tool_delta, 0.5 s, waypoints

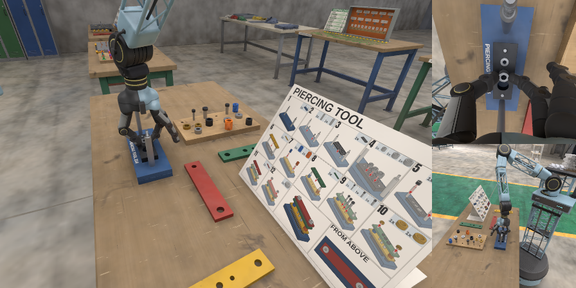R -223 403 662, -4 100 5, 91 1 41, 17, tips 0 -22 176, 30 95 176, 0 18 177, -30 95 176. Base. Camera 471, 1 54 84, 100 -1 0

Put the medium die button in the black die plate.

R503500502500493500485t500507498i500501500m500490496r500500500 B500500500
